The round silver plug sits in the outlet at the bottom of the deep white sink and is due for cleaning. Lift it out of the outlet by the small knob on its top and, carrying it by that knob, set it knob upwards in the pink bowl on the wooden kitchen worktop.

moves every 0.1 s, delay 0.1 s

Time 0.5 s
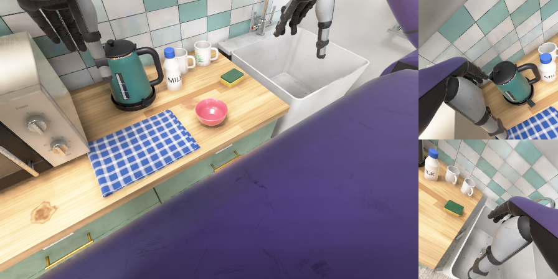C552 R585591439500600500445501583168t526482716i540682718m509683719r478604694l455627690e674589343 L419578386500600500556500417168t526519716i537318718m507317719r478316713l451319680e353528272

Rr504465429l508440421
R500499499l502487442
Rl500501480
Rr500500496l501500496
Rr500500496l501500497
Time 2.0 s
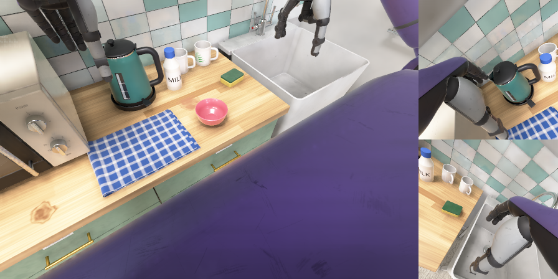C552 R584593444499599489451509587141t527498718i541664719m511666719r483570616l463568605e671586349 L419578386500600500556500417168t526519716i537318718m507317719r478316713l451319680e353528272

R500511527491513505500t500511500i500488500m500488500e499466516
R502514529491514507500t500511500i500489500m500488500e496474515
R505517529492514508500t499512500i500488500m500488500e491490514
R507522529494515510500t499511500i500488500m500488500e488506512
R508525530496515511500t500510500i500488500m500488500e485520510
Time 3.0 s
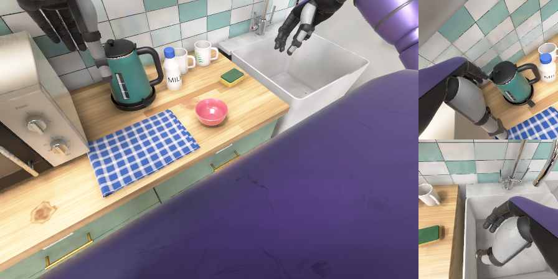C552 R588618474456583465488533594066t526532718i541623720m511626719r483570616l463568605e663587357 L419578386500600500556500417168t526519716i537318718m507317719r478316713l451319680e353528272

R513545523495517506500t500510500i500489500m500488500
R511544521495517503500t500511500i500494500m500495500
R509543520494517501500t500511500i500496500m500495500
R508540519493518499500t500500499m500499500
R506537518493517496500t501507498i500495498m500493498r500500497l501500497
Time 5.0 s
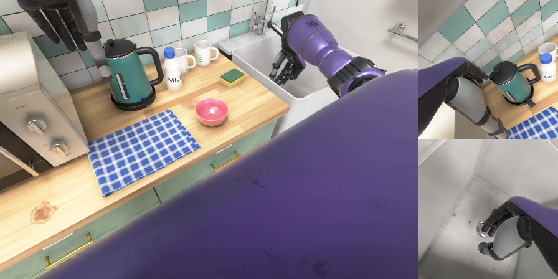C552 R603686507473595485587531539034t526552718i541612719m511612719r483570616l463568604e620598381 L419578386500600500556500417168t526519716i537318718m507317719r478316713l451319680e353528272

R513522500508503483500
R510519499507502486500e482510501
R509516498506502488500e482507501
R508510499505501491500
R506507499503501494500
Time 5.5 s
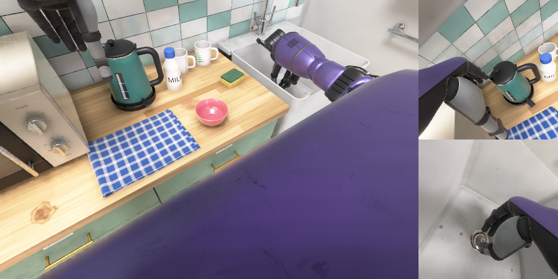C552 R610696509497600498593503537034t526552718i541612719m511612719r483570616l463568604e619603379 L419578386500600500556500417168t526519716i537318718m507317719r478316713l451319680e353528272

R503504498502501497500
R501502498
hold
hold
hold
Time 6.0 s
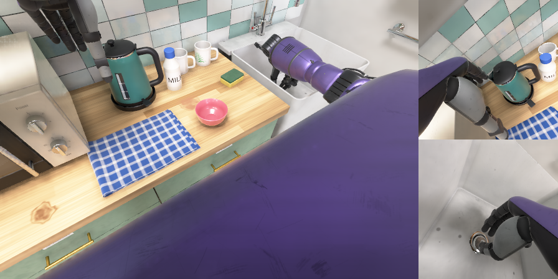C552 R611697509500600500593500536034t526552718i541612719m511612719r483570616l463568604e619604379 L419578386500600500556500417168t526519716i537318718m507317719r478316713l451319680e353528272

R501499498
hold
R502498497
hold
R501499497
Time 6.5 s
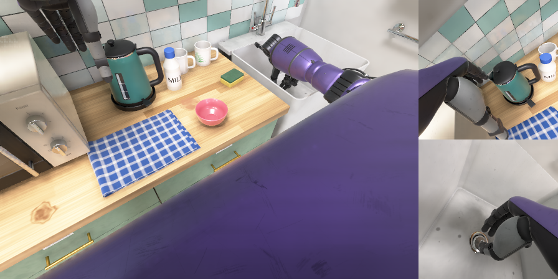C552 R612697509500600500593500536034t526552718i541612719m511612719r483570616l463568604e619604378 L419578386500600500556500417168t526519716i537318718m507317719r478316713l451319680e353528272

hold
hold
R505505496499500500500t500501500
R508511493498501499500i500499500m500499500
R509519492496502499500
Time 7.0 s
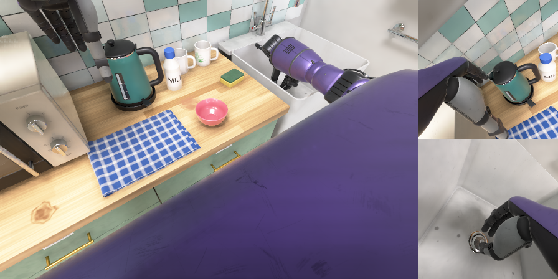C552 R613700507501600498593500536033t526553718i541612719m511612719r483570616l463568604e619605378 L419578386500600500556500417168t526519716i537318718m507317719r478316713l451319680e353528272

R507522493495503498500
R504520495
R501515496
R501510496
R501507497501501499500
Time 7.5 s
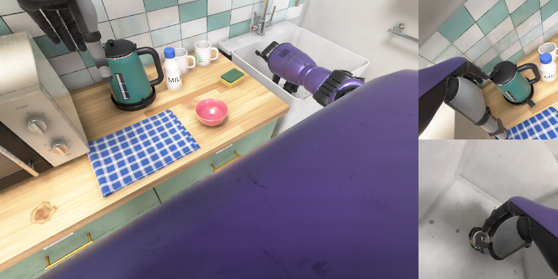C552 R615710505502600493594501534032t526553718i541611719m511612719r483570616l463568604e610606380 L419578386500600500556500417168t526519716i537318718m507317719r478316713l451319680e353528272

hold
R500500498
hold
hold
hold
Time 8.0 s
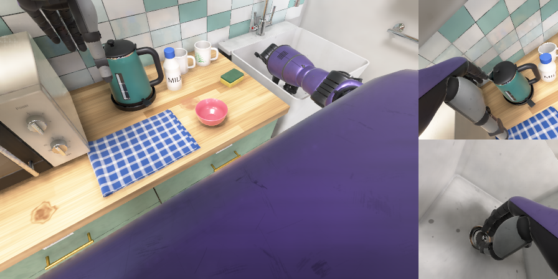C552 R615711505502600493594500533032t526553718i541611719m511612719r483570616l463568604e609607380 L419578386500600500556500417168t526519716i537318718m507317719r478316713l451319680e353528272

hold
R500499498
hold
hold
R500499498
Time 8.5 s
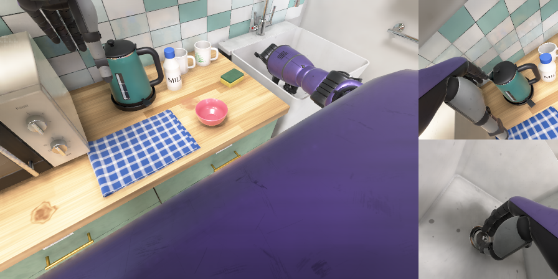C552 R615711506502600493594500533032t526553718i541611719m511612719r483570616l463568604e609607380 L419578386500600500556500417168t526519716i537318718m507317719r478316713l451319680e353528272

hold
hold
Rt500505500i500495500m500495500
hold
Rt500505500i500495500m500495500
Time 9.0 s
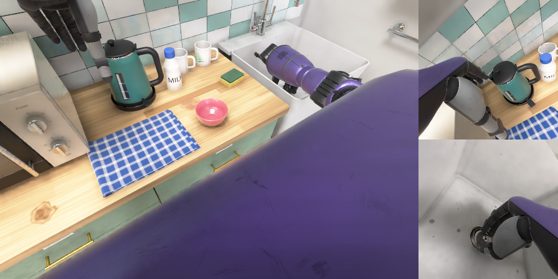C552 R615711506502600493594500533024t527557718i541607719m511608719r483570616l463568604e609607381 L419578386500600500556500417168t526519716i537318718m507317719r478316713l451319680e353528272

Rt500504500i500495500m500495500
Rt500504500i500495500m500495500
Rt500504500i500495500m500495500
Rt499504500i500495500m500495500
Rt499500500i500495500m500495500
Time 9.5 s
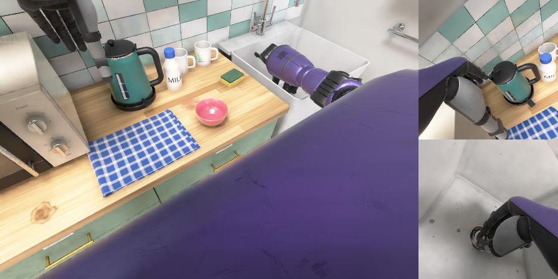C552 R615711506502600493594500533012t527562718i542600720m511600720r483570616l463568604e609607381 L419578386500600500556500417168t526519716i537318718m507317719r478316713l451319680e353528272

Rt500502499i500499499m500499499
Rt501507498i499498499m500498498r500501497l500500498
Rt501512497i499497499m500497498r500500495l500500495
Rt501512497i499495499m500495498r500500495l501501495
R501496498i499494498r500500495l501501496
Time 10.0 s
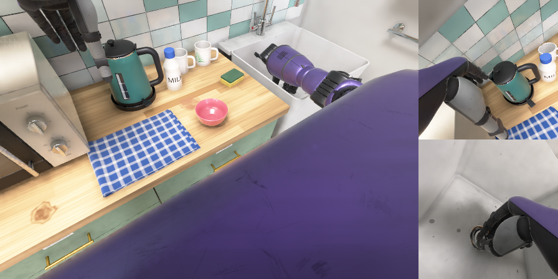C552 R615711506502600493594500533009t527564717i542599720m511600719r483570611l463569600e609607381 L419578386500600500556500417168t526519716i537318718m507317719r478316713l451319680e353528272

R501491498m500494498r500501495l501501496
R501485498r499501495l501501496
R501479498r499501495l501501496
R501478498t501511497r499501495l500501496
R501480498
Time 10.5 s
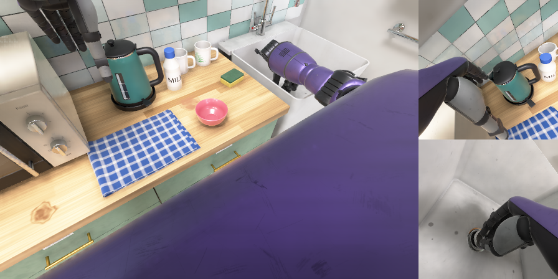C552 R615703506503600494594499533009t527564718i542598719m511599719r483571603l463571593e614605380 L419578386500600500556500417168t526519716i537318718m507317719r478316713l451319680e353528272

R501486499r500501496l500501497
hold
R501498498r500502497l500502498
R500499498
Rr499503499
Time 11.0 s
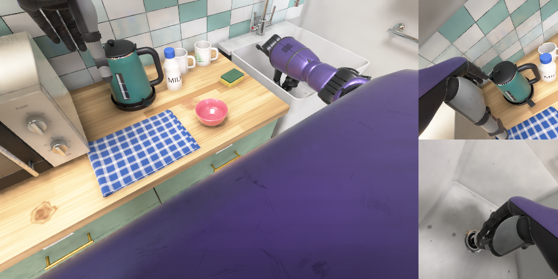C552 R615700506502600493594500533009t527564718i542598719m511599719r483573599l462573589e614604380 L419579386500600500556500417168t526519716i537318718m507317719r478316713l451319680e353528272

hold
R500498498
R498490498
R496480498
R493469498500499500500
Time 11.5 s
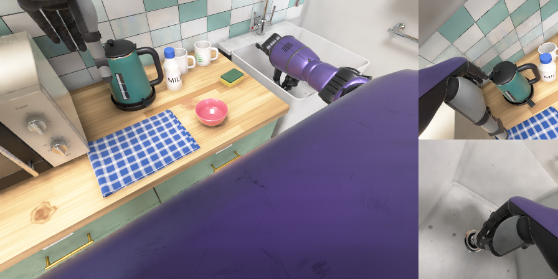C552 R614696506503600494594499533009t527564718i542598719m511599719r482575598l461574589e616603380 L419579386500600500556500417168t526519716i537318718m507317719r478316713l451319680e353528272

R489462497500497501500e496488508
R485456495499493501500e503486506
R483451492498490501500
R481449489498487501500
R479450487498485501500
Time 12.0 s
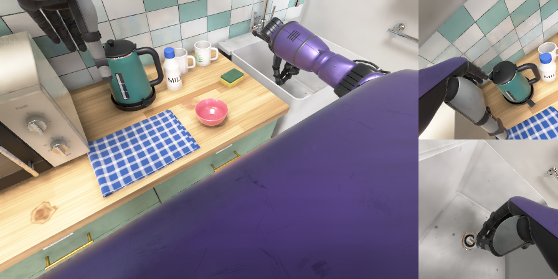C552 R605672503505600496588497547009t527564718i542598719m511599719r482575598l461574589e629597378 L419579386500600500556500417168t526519716i537318718m507317719r478316713l451319680e353528272

R478453483497484502500
R477455480496483502500e510486501
R477458478497483502500e511486500
R477460477497482502500e510487500
R477464476497482502500e509488499
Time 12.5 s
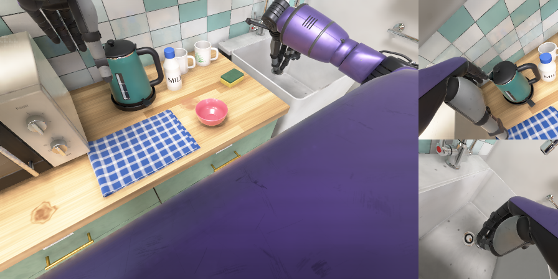C552 R592649492507600498569497573009t527564718i542598719m511599719r482575598l461574589e644588373 L419578386500600500556499417168t526519716i537318718m507317719r478316713l451319680e353528272

R477466475497482502500
R477468474496482502500
R478470473496482502500
R478472473497482502500
R478474472498481502500
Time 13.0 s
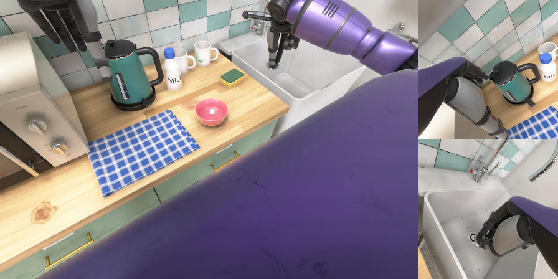C552 R579633479508600499540498592009t527564718i542598719m511599719r482575598l461574589e655579368 L419579386500600500556500417168t526519716i537318718m507317719r478316713l451319680e353528272

R478475471498481502500
R478476470497482502500
R477478470497482501500
R477479470498482501500
R477481470498482502500
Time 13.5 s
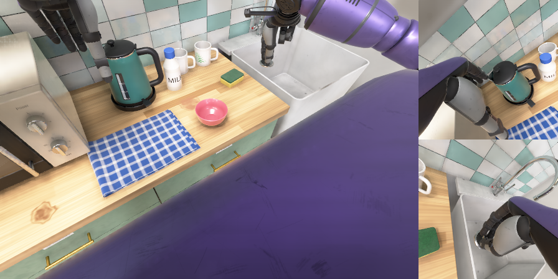C552 R566621463509600501506498600009t527564718i542598719m511599719r482575598l461574589e663570364 L419579386500600500556500417168t526519716i537318718m507317719r478316713l451319680e353528272

R477481469498482502500e502494500
R477482468498481502500
R477483468498481502500
R477485467498482502500
R476486467499482502500
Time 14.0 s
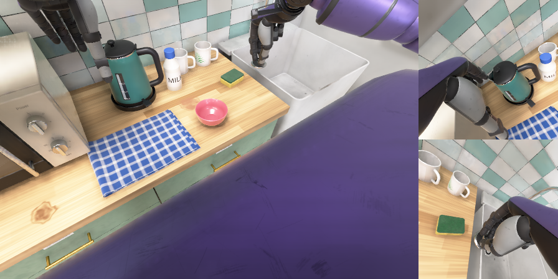C552 R553613447508600503472500596009t527564718i542598719m511599719r482575598l461574589e669561360 L419579386500600500556500417168t526519716i537318718m507317719r478316713l451319680e353528272

R475488466499481502500
R475488465498481502500
R474489465498482502500
R474491464498482502500t502511497m499493497r500501499
R473493463498481502500
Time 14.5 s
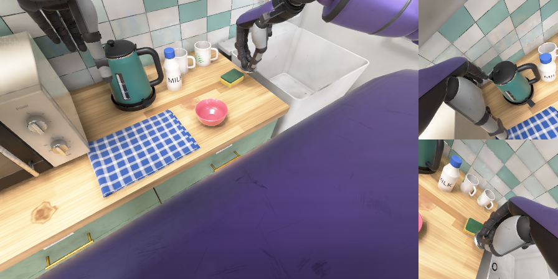C552 R538608429507600505441500580009t527564718i542598719m511599719r482575598l461574589e670559359 L419579386500600500556500417168t526519716i537318718m507317719r478316713l451319680e353528272

R472494462499481502500
R471496461499482502500
R470499459498482501500
R468501458498481501500
R466503458498482502500
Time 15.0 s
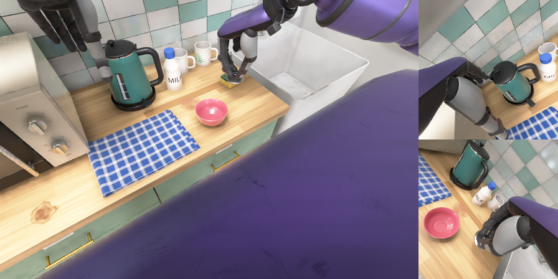C552 R522607408505600507417501555008t527564718i542598719m511599719r483575598l461574589e664566364 L419579386500600500556500417168t526519716i537318718m507317719r478316713l451319680e353528272

R466507458498483502500
R467510459499485501500
R471511465499490501500
R477510472499495501500
R484508480
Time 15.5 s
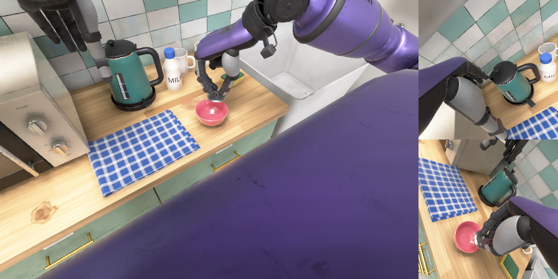C552 R506612389504600508407501536008t527564718i542598719m511599719r483575598l461574589e650580372 L419579386500600500556500417168t526519716i537318718m507317719r478316713l451319680e353528272

R489506486
R494502493
R499500497
hold
hold
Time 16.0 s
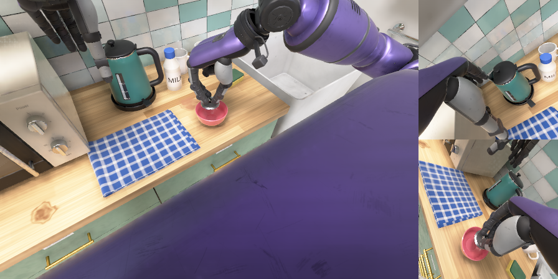C552 R503614386503600507407501536008t527564718i542598719m511599719r483575598l461574589e647583373 L419579386500600500556500417168t526519716i537318718m507317719r478316713l451319680e353528272

hold
hold
R503508497500500502500
R505518495501500504500
R506525494502499506500
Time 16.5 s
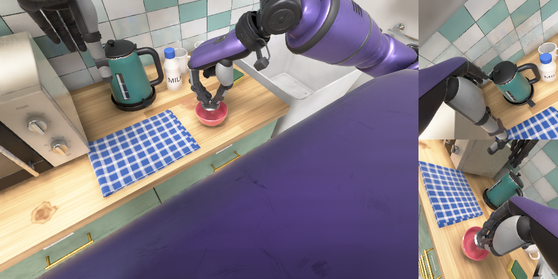C552 R504618385501600507406498535008t527564718i542598719m511599719r483575598l461574589e652582370 L419579386500600500556500417168t526519716i537318718m507317719r478316713l451319680e353528272

R506526496503499506500
R504524497502500505500
R502520498
R502513499
R502507499t500510497m500494497
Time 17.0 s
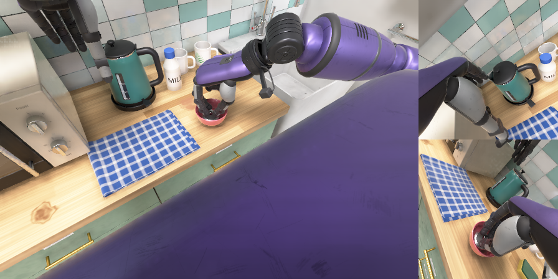C552 R504630384494599509407491534008t527564718i542598719m510599719r483575598l461574589e661580362 L419579386500600500556500417168t526519716i537318718m507317719r478316713l451319680e353528272

R502503500
R501501499
hold
hold
Rt500508498i499497499m500496498
Rt500503499i500499499m500499499
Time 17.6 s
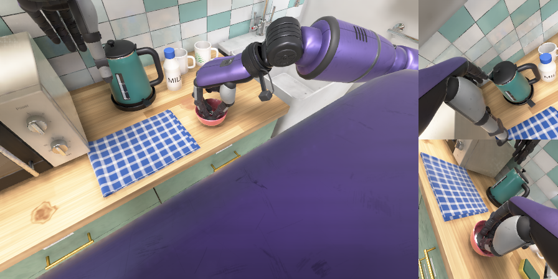C552 R504630384494599510407491535008t527564718i542598719m511599719r483575598l461574589e662580362 L419579386500600500556500417168t526519716i537318718m507317719r478316713l451319680e353528272

Rt500499500i500501500m500501500l500500501
Rt500498500i500502500m500502500l500500501
Rt500497500i500503500m500504500l501500500
Rt500495500i500504500m500505500l501500500
Rt499491500i500510500m500511501r500496505l502497504
Rt499489500i500511500m500512501r500495507l500498505
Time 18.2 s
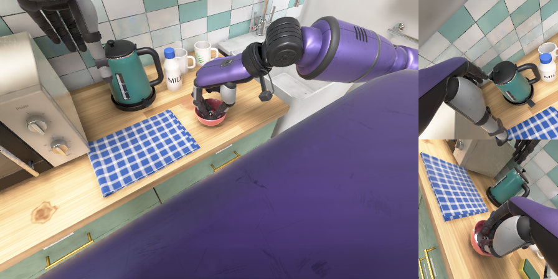C552 R504630384494599510407491535017t527560717i542604719m510602718r483574599l462573591e662580362 L419579386500600500556500417168t526519716i537318718m507317719r478316713l451319680e353528272

Rt499490501m501512502r500499508l501497509
Rt499489502i500501501m501512503r500499506l501499505
Ri500498501m501513504
R502497500t500495502i500501500m500507503r500499508l501499506
R502492500t501500501i499500499m500504502r500500505l501499504
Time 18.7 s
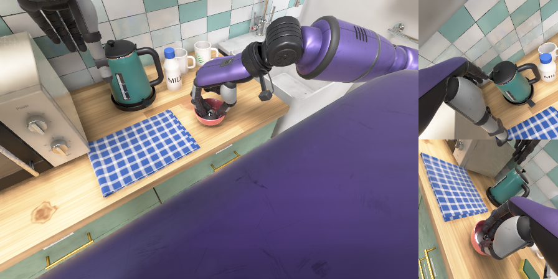C552 R504630384494599510407491535023t526558716i542610720m511605717r483570611l462569600e662580362 L419579386500600500556500417168t526519716i537318718m507317719r478316713l451319680e353528272

R501484500t501502500i499499499m500502501r500501498l501500498
R501476499t500503499i500499500r500500495
R501467499t500497501i501499501m500501501r500500503l500500503
R501463500r500500504l501498504
R501464500i500499500r500500504l500500503
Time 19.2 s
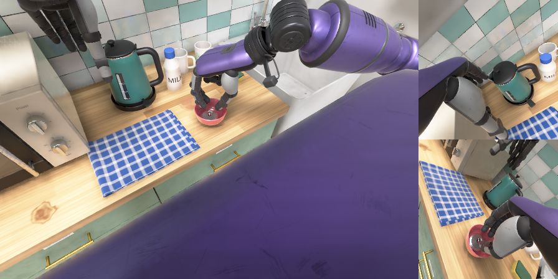C552 R504616384494599510407491535027t526556718i542610720m511609719r483571614l463568603e659577365 L419579386500600500556500417168t526519716i537318718m507317719r478316713l451319680e353528272

R501468499r500500502l500500501
R501474499
R501481499
R501490500
R500496500
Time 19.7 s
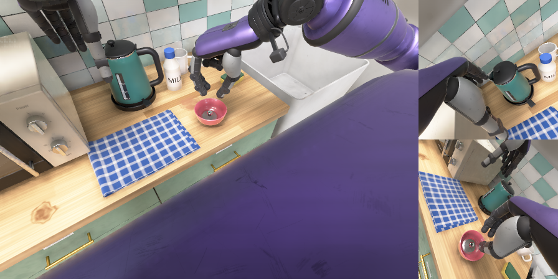C552 R504604384494599510407491535028t526555718i542609719m511609720r483570615l462568604e656576369 L419579386500600500556500417168t526519716i537318718m507317719r478316713l451319680e353528272

hold
hold
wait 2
R502499499
hold
hold
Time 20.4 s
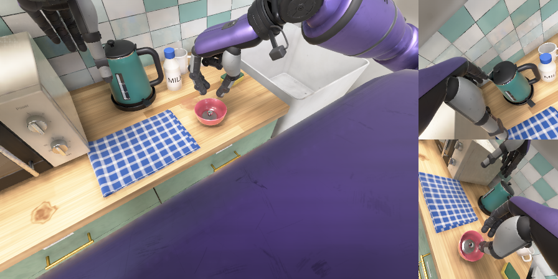C552 R504605384494599510407491535028t526555718i542609719m511609720r483570615l462568604e656576369 L419579386500600500556500417168t526519716i537318718m507317719r478316713l451319680e353528272

hold
hold
hold
hold
hold
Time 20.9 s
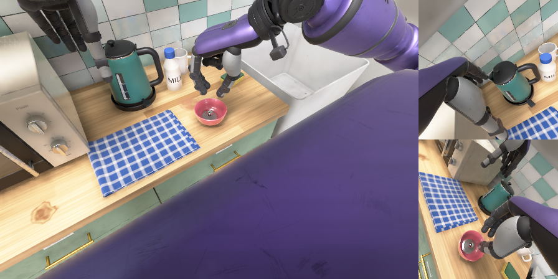C552 R504605384494599510407491535028t526555718i542609719m511609720r483570615l462568604e655576369 L419579386500600500556500417168t526519716i537318718m507317719r478316713l451319680e353528272

hold
hold
hold
hold
hold
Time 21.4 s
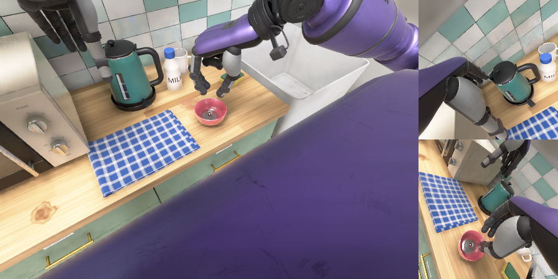C552 R504605384494599510407491535028t526555718i542609719m511609720r483570615l462568604e656576369 L419579386500600500556500417168t526519716i537318718m507317719r478316713l451319680e353528272

done
